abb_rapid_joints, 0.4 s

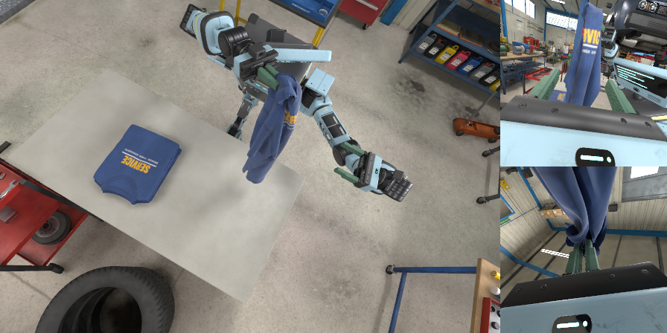R joints 168 6 -93 61 -47 13 2, 519 154 1562, 45 87 20, -89 46 1, 7. L joints 120 49 -17 51 -42 97 -38, 503 421 1403, 14 -98 17, -99 -14 0, 84. Torso joints 388. Base. Camera 966 241 2043, -40 -6 -91, -49 86 15
T_ROB_R: MoveAbsJ [168.1,6.4,-92.9,60.7,-47.3,13.0,2.5], vmax, fine, tool0;
T_ROB_R: g_MoveTo 7.2;
T_ROB_L: MoveAbsJ [119.9,49.4,-17.0,50.5,-42.0,96.9,-37.6], vmax, fine, tool0;
T_ROB_L: g_MoveTo 84.4;
Set_torso [388.1];
Set_base [0.0,0.0,0.0];

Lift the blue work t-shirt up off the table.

T_ROB_R: MoveAbsJ [168.1,6.6,-93.0,60.9,-47.3,12.8,2.6], vmax, fine, tool0;
T_ROB_R: g_MoveTo 7.4;
T_ROB_L: MoveAbsJ [119.9,49.4,-17.0,50.8,-42.0,96.7,-37.5], vmax, fine, tool0;
Set_base [-3.8,51.9,1.3];
